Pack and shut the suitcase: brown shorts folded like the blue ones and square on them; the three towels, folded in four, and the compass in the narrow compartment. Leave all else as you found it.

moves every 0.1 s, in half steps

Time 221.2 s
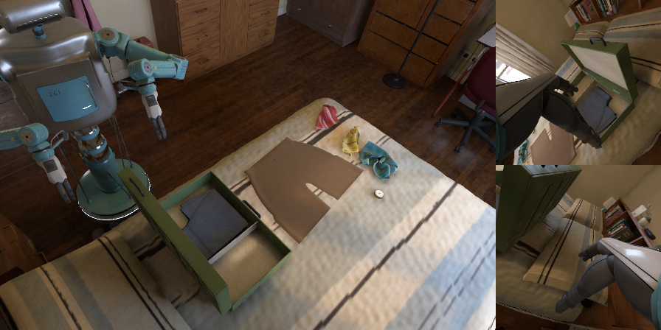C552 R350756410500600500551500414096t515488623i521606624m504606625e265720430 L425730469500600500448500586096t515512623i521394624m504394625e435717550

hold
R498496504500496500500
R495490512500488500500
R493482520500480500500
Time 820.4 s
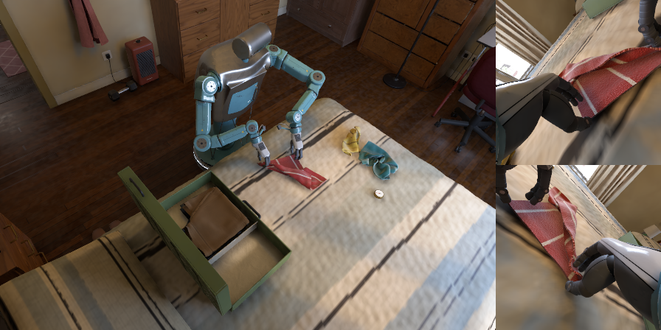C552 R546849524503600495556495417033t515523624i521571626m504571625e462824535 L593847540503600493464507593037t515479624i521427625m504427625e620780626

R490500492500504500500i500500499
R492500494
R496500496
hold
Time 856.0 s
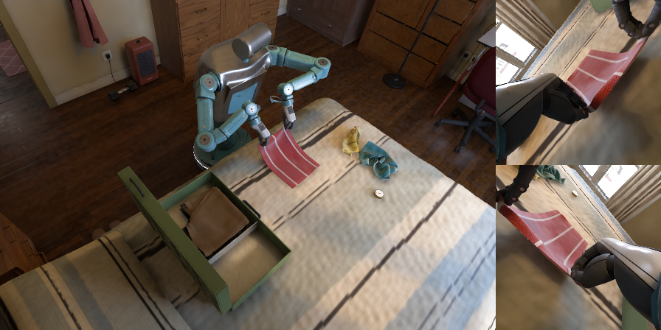C552 R542824540497600502575503434000t516546621i521556623m505554624e469803517 L580824572498600504451496587000t515463625i521448626m505449626e626766637

R487518517 L487518517
R492510510502500502500 L492510510
L496504504502500500500
hold
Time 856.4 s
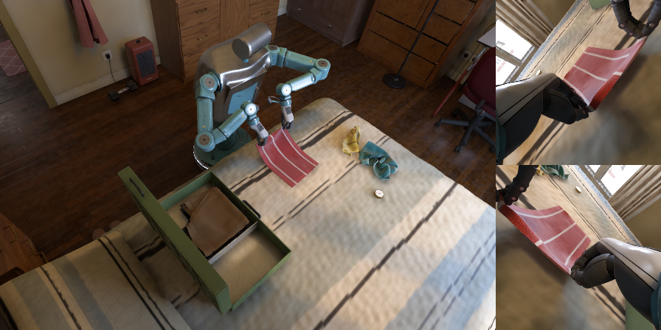C552 R540826542495600504575506434000t516546621i521556623m505554624e468804518 L578826575497600506451493587000t515463625i521448626m505449626e626768637

hold
L502498500
hold
R502498500
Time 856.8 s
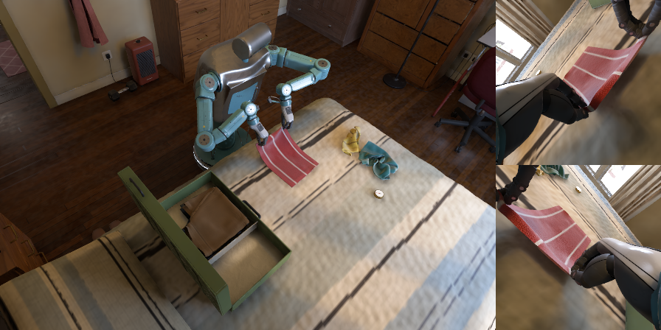C552 R540826542495600504575506434000t516546621i521556623m505554624e468804518 L578826575497600506451493587000t515463625i521448626m505449626e626767637

R506496494 L504496494
R513492489502500502500 L513492489
R521488481 L519488483502500502500
R525486475502500502500 L523486479
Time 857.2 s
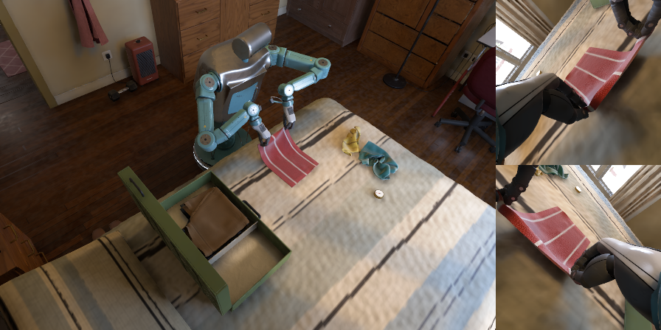C552 R543825540494600505575508434000t516546621i521556623m505554624e470802517 L580825573496600507451492587000t515463625i521448626m505449626e626766638

R527484473502500502500 L525484475502500502500
R527484473502500502500 L525484475504498502500
R527484473502500502500 L525484475e500482500
R527484473504500502500 L525484475502500502500
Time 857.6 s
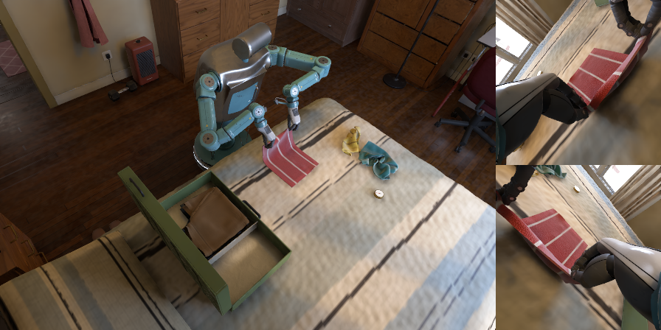C552 R549821534492599507575511435000t516546621i521556623m505554624e474800516 L586821567495599509450490586000t515463625i521448626m505449625e626764638

R527484473 L525484477502500502500
R527486473502500502500 L527486475502500502500
R527492473502498502500 L527492473502500500500
R527500471502498504500 L527500473504498502500
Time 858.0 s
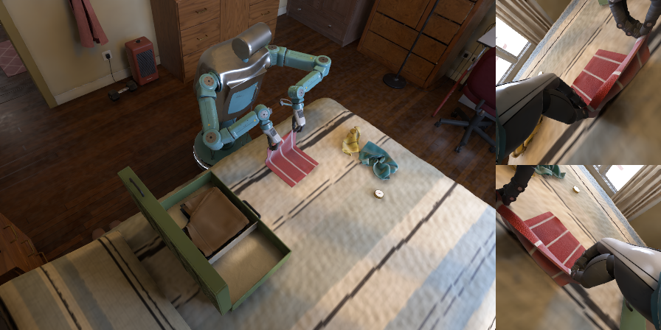C552 R554819529490599509575513435000t516546621i521556623m505554624e478797516 L591819562494599511451488586000t515463625i521448626m505449625e626762637

R528506469502500504500 L525504473504498502500
R529506471504500502500 L527506471504500502500
R529504471504500502500 L527504471504500502500
R530504469502498502500 L527504473
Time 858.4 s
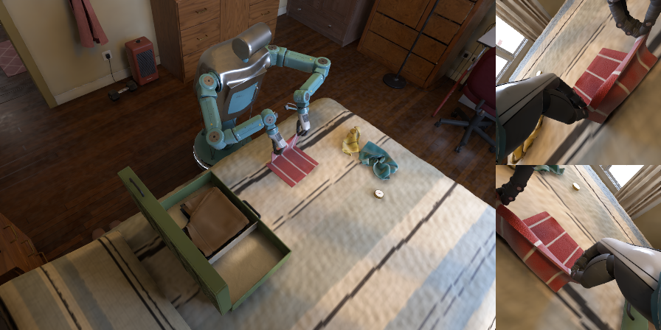C552 R561820522487598512575517436000t516546621i521556623m505554624e482796516 L597820556491599514450483585000t515463625i521448626m505449625e625763635

R527504471502498502500 L527504473502498502500
R527504471502500502500 L527506473504498502500e493498484
R529504471502500502500 L527506471
R529506471502500504500 L527504471504500502500
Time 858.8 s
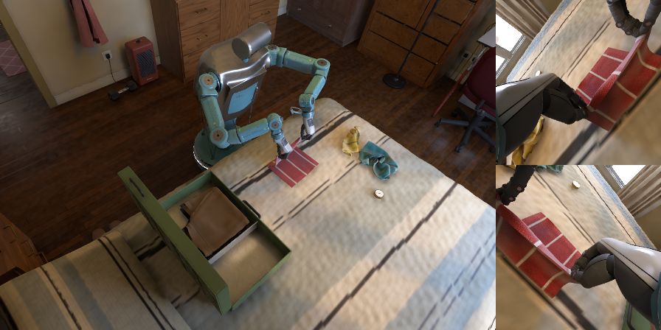C552 R567821516485598513575520437000t516546621i521556623m505554624e487794517 L603821550490598517450480584000t515463625i521448626m505449625e624763631

R527512471 L525512475504498502500
R523518473502498502500 L523518475
R523522475502498502500 L523522477502498500500
R523524475 L523522477504498502500
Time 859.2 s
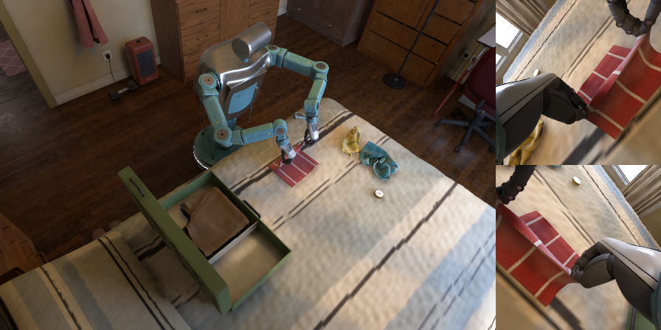C552 R572824511482597515575523438000t516546621i521556623m505554624e492793518 L607824545488598519449478583000t515463625i521448626m505449625e622766627

R523524475502500502500 L523524477
R523524475 L523524475502498502500
R523522477502498502500 L523524477502498502500
R523524475502498502500 L521524477502498502500
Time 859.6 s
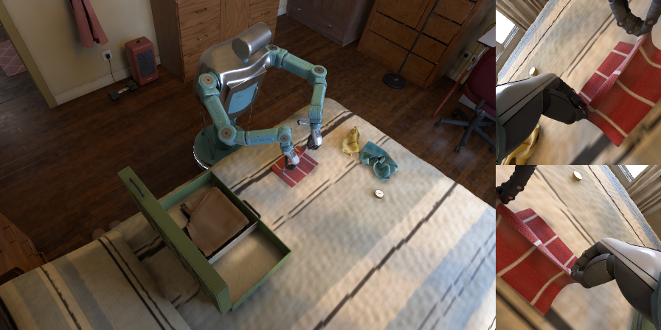C552 R577830505480597517575526439000t517546621i521556623m505554624e497792520 L613830540486597521448474582000t515463625i521448626m505449625e619769623

R523524475502500502500 L523522477502498500500
R523524475500500502500 L521524477504498500500
R521526479500500502500 L519528479
R517528481502500502500 L517530481502498502500
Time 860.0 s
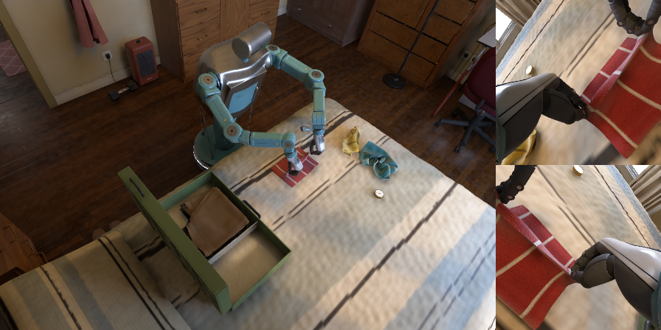C552 R582835500478596518574528440000t517546621i521556623m505554624e503791523 L617835535485596523448472580000t515464625i521448626m505449625e615772617

R517530481 L517532483
R517532481500500502500 L515534483502496500500
R517532483500500502500 L515534483502496500500
R515532483502500502500 L515532483
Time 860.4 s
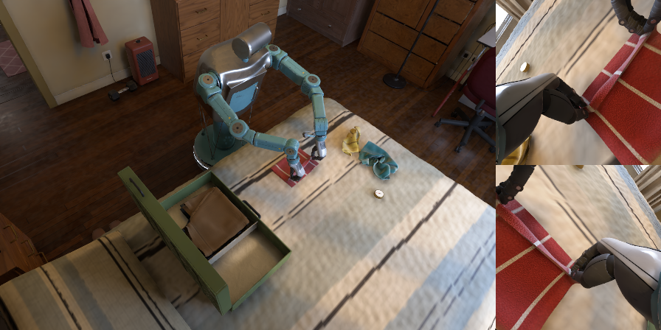C552 R585841497477595519574530440000t517546621i521556623m505554624e510789528 L620841532483595524446470579000t515464625i521448626m505449625e610777612

R513526485 L513526485500498500500
R511518489 L511520489500498500500
R506510494 L504510494
hold
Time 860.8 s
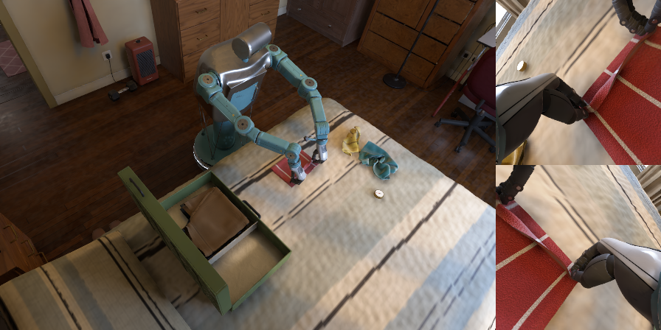C552 R587846494476595520574531440000t516547621i521556623m505552623e516786532 L622846530482595525445470578000t515464625i521448626m505449625e605779608

R500500500 L500502500
hold
hold
hold
L500498500i499512495
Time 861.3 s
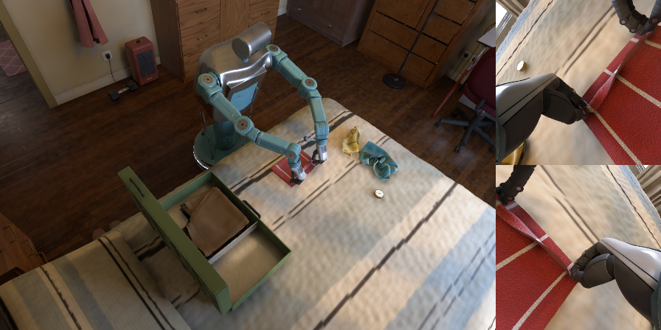C552 R587846494476595520574531440000t516547621i521556623m505552623e516786532 L622846530482595524445470578000t515464625i521448626m505449625e605780608

R498498500498500498500t500499500i500501500m499504501 L500496500498500498500t502489496i499504498m500499499
R498494500494500494500t500484503i500510502m499512502 L500494500496500496500t501505499i500486502m499489500
R498494500494500494500t499474504i500516502m500517502 L500494500494500496500t500516499i500480500m499476501e517488513
R498494502494500494500t499476503i500515502 L500494500494500496500t500519500i500480499m500480500
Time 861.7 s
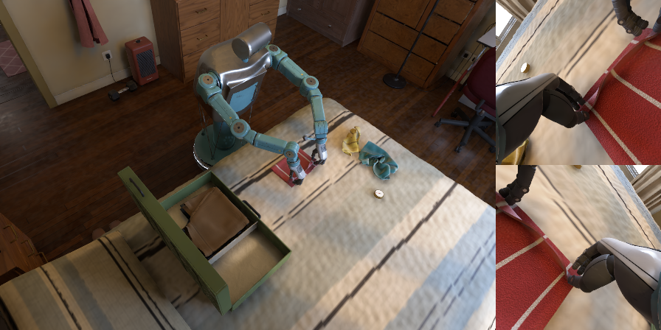C552 R587844494480597516575526439023t515529624i521568625m504566625e512789529 L622845530485597522445474579023t515472624i521434626m504433626e607778610

R498494502494500494500i500509500m500511500 L500494502494500496500t500514500
R498494500494498492500 L498494500492500496500t500505500
R500494498494498492500m500504500e479504487 L500494500492500496500
R500496500494500494500 L502496498492500496500
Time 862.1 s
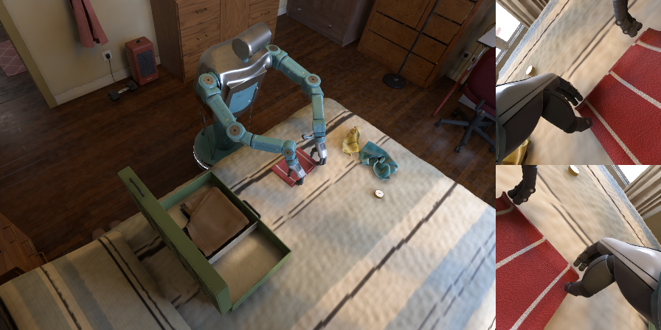C552 R587843494485598512577519439039t515520625i521574625m504573625e506792526 L622844529488598516444480580040t515481624i521426625m504426625e611777613

R500494500496500494500 L502494498492500494500
R500496500496500494500 L502494500492500494500
R502492498494500492500 L502490498492500496500
R502486496494500492500 L504486496492500496500
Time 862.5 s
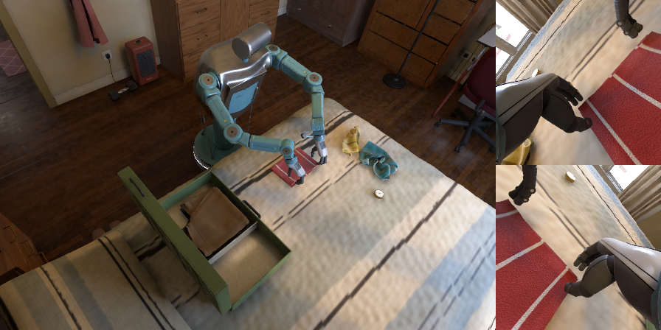C552 R587842494490599508577513438039t515520625i521574625m504574625e503793525 L623842529492599511443487581040t515480624i521426625m504426625e613776615

R502482494494500494500 L506482496492500496500
R502480496494500494500 L506480498494500496500
R500480498494500494500 L506480502494500496500
R494482502496498494500 L502480506494500496500
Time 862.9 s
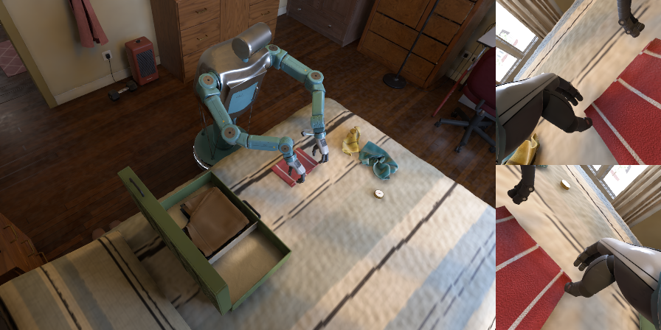C552 R587838493494600504578507438039t515520625i521574625m504574625e500794523 L624838528495600506443492582040t515480624i521426625m504426625e615774617

R492482508498498496500 L499480512494502496500
R490480507498498496500 L499478516
R490478509496498496500 L499478516496502498500
R490480507496498496500 L499478514496504498500
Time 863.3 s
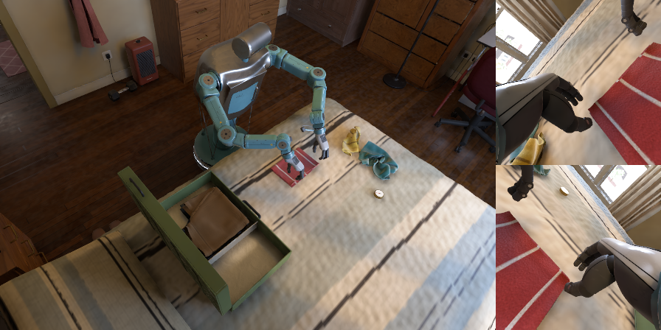C552 R585833495498600501579502439039t515520625i521574625m504574625e496794521 L624833532498600502444497583040t515480624i521426625m504426625e618772622

R492480508498498498500 L499480514496504498500
R492484506498498498500 L499482512498502498500
R494488506498498498500 L500488510498500498500
L500494504
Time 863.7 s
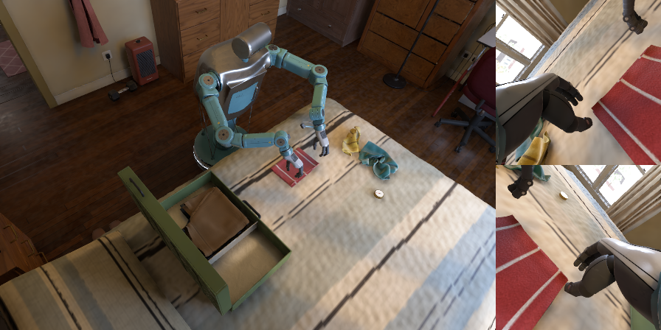C552 R584830496500600500580500440039t515520625i521574625m504574625e493794520 L624830534500600501445499584040t515480624i521426625m504426625e621770626

R500498500 L502498502
hold
L500500500
R500500502500498500500t500498500i500502500m500502500 L500500502
R504498508500492500500t500496500i500504500m500504500 L501498512
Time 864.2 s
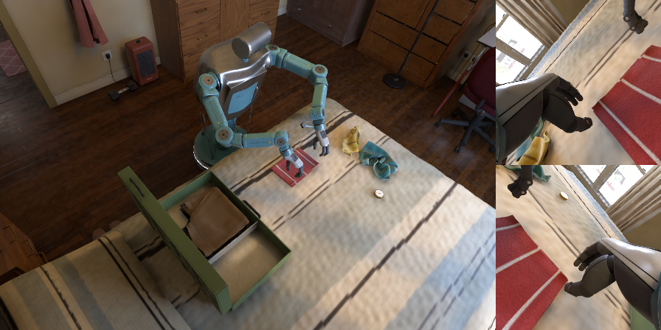C552 R584830496500600500580500440040t515519625i521574625m504574625e493794519 L624830534500600500445500583040t515480624i521426625m504426625e621770626

R509498516498486502500 L505492526
R517496525498478504500 L506488542502502502500e520484539
R520496531498470504500 L509486555
R520496535498468504500 L511484559
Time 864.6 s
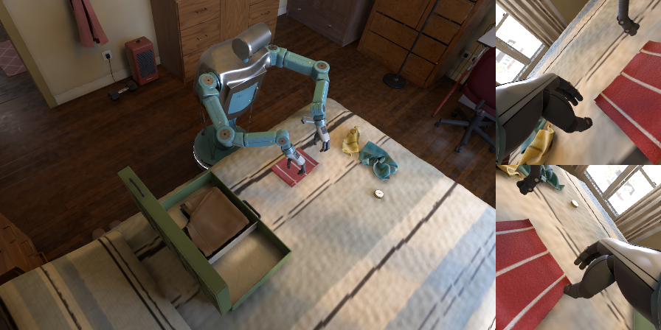C552 R587830501498600498589501454047t515516625i521578625m504578625e495794520 L625828542499600501446499584040t515480624i521426625m504426625e625768634

R520496535498468504500 L509484559
R520496535498468504500 L509482557502500502500
R520496535498468504500 L509482557
R520494535496470504500 L509484559
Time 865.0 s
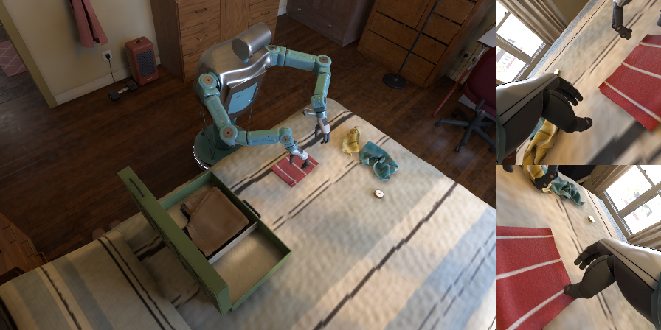C552 R591829507496600496596503473047t515516625i521578625m504578625e499792521 L627824553499600501446498584040t515480624i521426625m504426625e629766646

R520494535496470504500 L509484559502500500500
R520496535498468506500e524484507 L509484559e507484554
R520498533498468504500e526484509 L509484555504500502500
R522500533498468502500e523490511 L508488544
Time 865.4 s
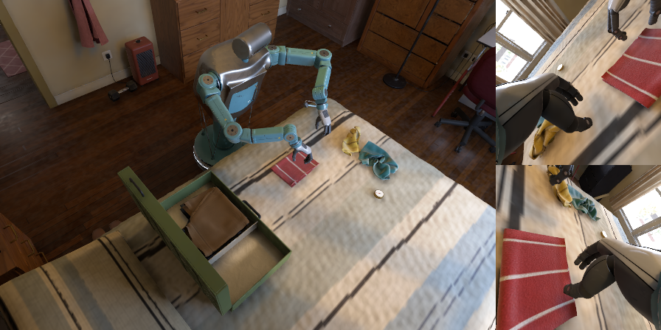C552 R595828515494599492600506498047t515516625i521578625m504578625e504790523 L629821567498600502446497584040t515480624i521426625m504426625e631763658

R522508537496468500500 L504492534
R522514535496468500500 L503496528
R522512535496468498500 L501496524500500500500
R522512535496470498500 L501496524
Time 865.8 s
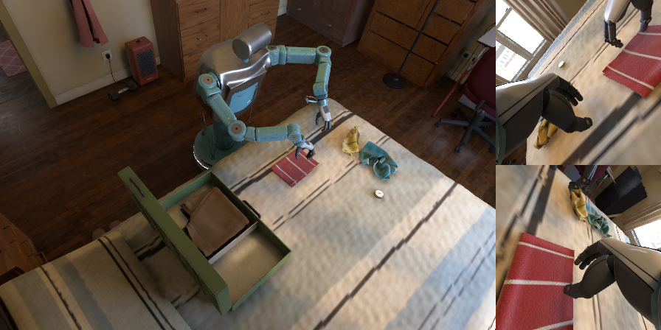C552 R600830522496599488597506522047t515516625i521578625m504578625e509790526 L630819573498600503446496584040t515480624i521426625m504426625e631763664

R522514535496470498500 L503496524
R524514535496468498500 L503496522
R522514535496468500500 L501496522
R522514535496468500500 L501496524
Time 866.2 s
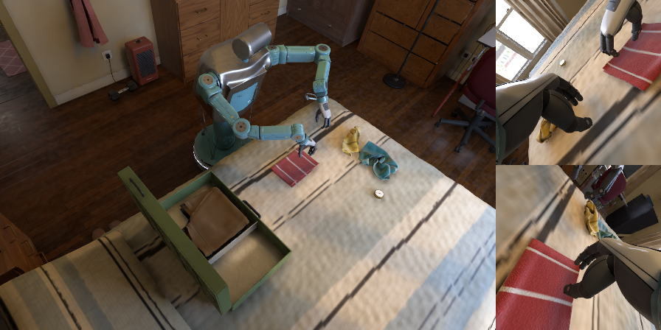C552 R605833530501599484590506543047t515516625i521578625m504578625e514790531 L630818578498600503446496584040t515480624i521426625m504426625e630763670

R522516535496468498500 L501496526
R524524533496470498500e530490532 L501496526
R524534531498472500500e534486536 L503496526
R521540525498480500500e534488538 L503498524
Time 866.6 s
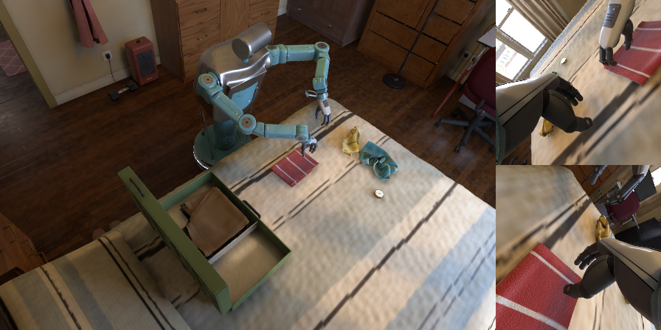C552 R611838537505598483578507562047t515516625i521578625m504578625e521788538 L631817584498600503446497584040t515480624i521426625m504426625e630763675

R517542517500486500500e528492535 L501502520
R510524508e519494523 L499500512
R504508502
hold
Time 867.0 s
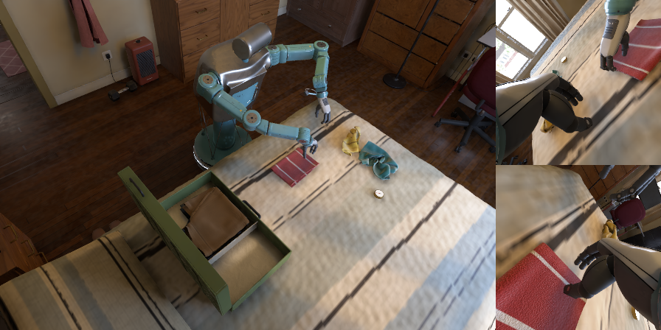C552 R613843539506598483574507567047t515516625i521578625m504578625e525787543 L631817587498600503446496584040t515480624i521426625m504426625e629763678

hold
R502510500
R502520500
R502526502
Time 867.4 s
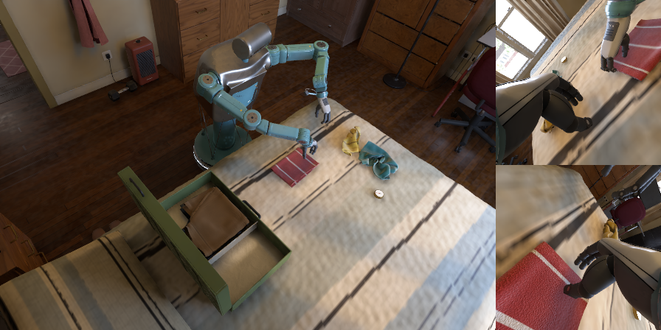C552 R613845539506598483574507567047t515516625i521578625m504578625e526787545 L631817586498600503446496584040t515480624i521426625m504426625e629763678

R504524502498500498500
hold
R500504500
hold
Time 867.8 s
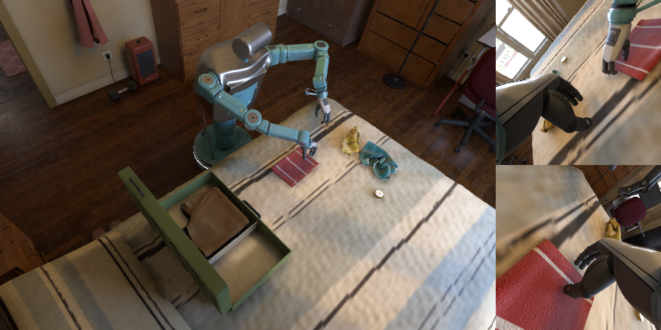C552 R614849540507598482574507567047t515516625i521578625m504578625e527788546 L631817586498600503446496584040t515480624i521426625m504426625e629763678

hold
hold
R500502500
R500504500
hold
